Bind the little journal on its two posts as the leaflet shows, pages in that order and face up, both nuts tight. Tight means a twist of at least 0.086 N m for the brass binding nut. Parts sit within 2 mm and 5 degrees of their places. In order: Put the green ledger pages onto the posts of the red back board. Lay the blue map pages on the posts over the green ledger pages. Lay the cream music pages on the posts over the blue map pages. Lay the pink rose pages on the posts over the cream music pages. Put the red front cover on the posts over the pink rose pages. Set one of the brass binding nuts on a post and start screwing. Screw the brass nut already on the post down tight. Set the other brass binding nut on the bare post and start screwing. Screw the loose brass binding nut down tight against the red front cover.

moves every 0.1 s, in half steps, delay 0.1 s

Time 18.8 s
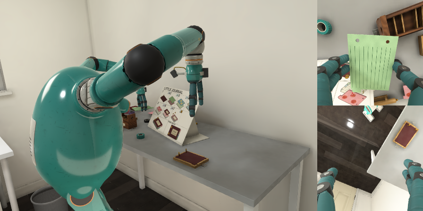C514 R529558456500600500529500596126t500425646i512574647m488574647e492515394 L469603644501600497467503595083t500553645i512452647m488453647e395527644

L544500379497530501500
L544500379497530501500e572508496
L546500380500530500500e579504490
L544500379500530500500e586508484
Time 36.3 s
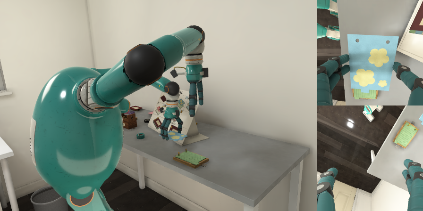C514 R529558456500600500529500596126t500425646i512574647m488574647e492515394 L515615540496600498573504568083t500552645i512452647m488453647e471543599

L574518404
L562526421
L547534440
L529536465
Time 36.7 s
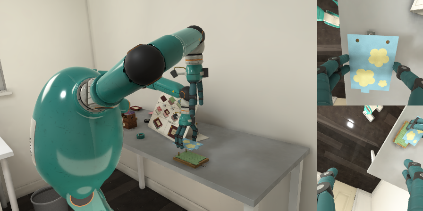C514 R529558456500600500529500596126t500425646i512574647m488574647e492515394 L530619519496600498573505568083t500552645i512452647m488453647e478548571

L518530480
L510518492
hold
L502500501501500498500
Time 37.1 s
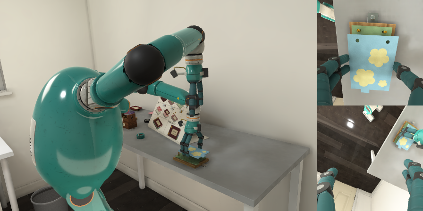C514 R529558456500600500529500596126t500425646i512574647m488574647e492515394 L534625514496600497573504568083t500552645i512452647m488453647e478553560

hold
hold
hold
L490506508
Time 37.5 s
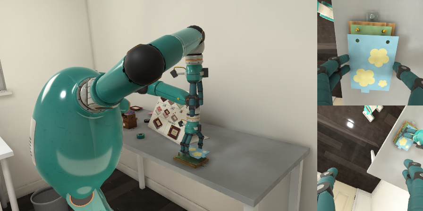C514 R529558456500600500529500596126t500425646i512574647m488574647e492515394 L534625514497600498573504568083t500552645i512452647m488453647e478552560

L479510512
L481510513500502500500
L487506509
L494506504
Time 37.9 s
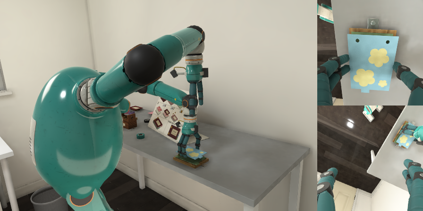C514 R529558456500600500529500596126t500425646i512574647m488574647e492515394 L531627516498600498574503567083t500552645i512452647m488453647e478553565

L497506501
L500506500
L500506500
L500506500
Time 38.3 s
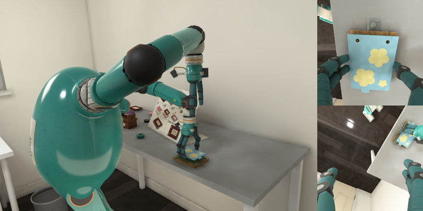C514 R529558456500600500529500596126t500425646i512574647m488574647e492515394 L531628516497600498574503567083t500552645i512452647m488453647e478553567

L500504500
L500502500
hold
hold
hold
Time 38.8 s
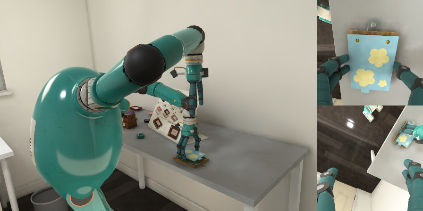C514 R529558456500600500529500596126t500425646i512574647m488574647e492515394 L531629516497600498574503567083t500552645i512452647m488453647e478554566

hold
L501500498
L501502498
L500504500
L500506500
L500508500
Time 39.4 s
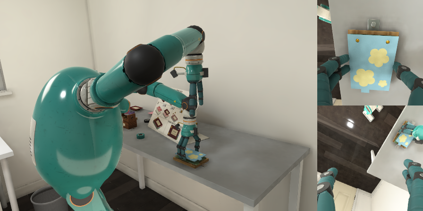C514 R529558456500600500529500596126t500425646i512574647m488574647e492515394 L531629516497600498574503567083t500552645i512452647m488453647e478554566

L500508500
L500506500
hold
L500502500
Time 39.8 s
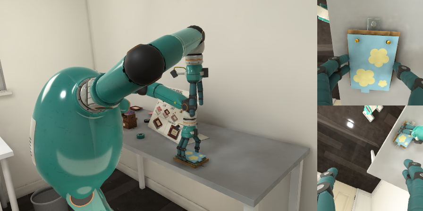C514 R529558456500600500529500596126t500425646i512574647m488574647e492515394 L531631516497600498574503567083t500552645i512452647m488453647e478555566

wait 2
Lt500497501i500503500m500503500
Lt500499500i500501500m500501500
Lt500501500i500499500m500499500
Lt500502500i500497500m500497500
Lt500503500i500496500m500496500
Lt500504500i500495500m500495500
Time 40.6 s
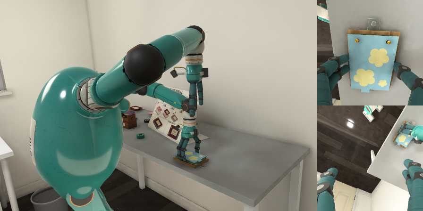C514 R529558456500600500529500596126t500425646i512574647m488574647e492515394 L531631516497600498574503567085t500554645i512451647m488451647e478555566

Lt500507500i500493500m500493500
Lt500504500m500494500
Lt500501500
hold
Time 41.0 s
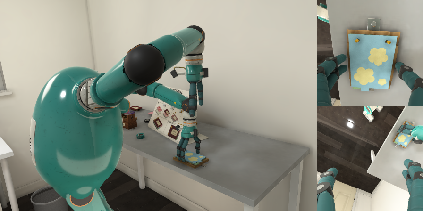C514 R529558456500600500529500596126t500425646i512574647m488574647e492515394 L531631516497600498574503567098t500560645i512445647m488445647e478555566

Lt500499500
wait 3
L500496500
L500484500
L499468502
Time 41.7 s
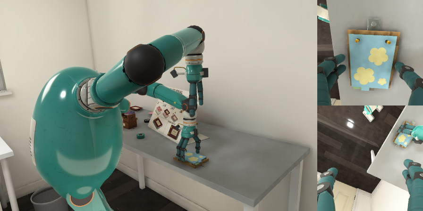C514 R529558456500600500529500596126t500425646i512574647m488574647e492515394 L531630516497600498574503567098t500559645i512444647m488443647e478555566

L494450508
L485438519
L462448549
L438466577
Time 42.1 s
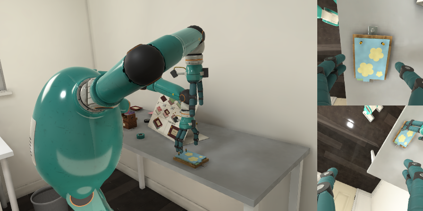C514 R529558456500600500529500596126t500425646i512574647m488574647e492515394 L528619519498600498574503567098t500559645i512444647m488443647e478549571

L426486596499500502500
L421496602
L419500601
L418502599
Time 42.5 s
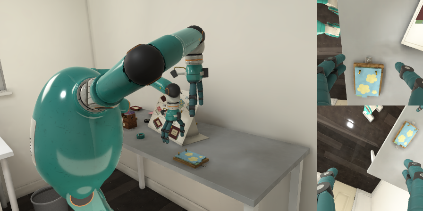C514 R529558456500600500529500596126t500425646i512574647m488574647e491515394 L512616540498600498574503567098t500559645i512444647m488443647e472543597

L419502601
L419502601
L420502600
L420502600
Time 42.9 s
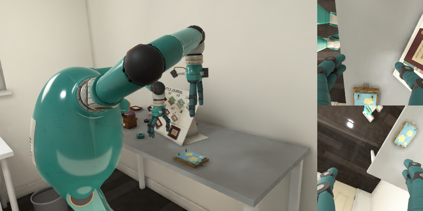C514 R529558456500600500529500596126t500425646i512574647m488574647e491515394 L495616561498600498574503567098t500559645i512444647m488443647e457541620

L420500600
L422500599499500502500
L422500599e386476553
L419500597e379470544
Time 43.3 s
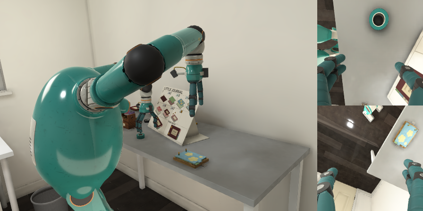C514 R529558456500600500529500596126t500425646i512574647m488574647e491515394 L477616583498600497574503567098t500559645i512444647m488443647e434538637

L412500592e373472532
L408500586e370472520
L400500575
L393500566
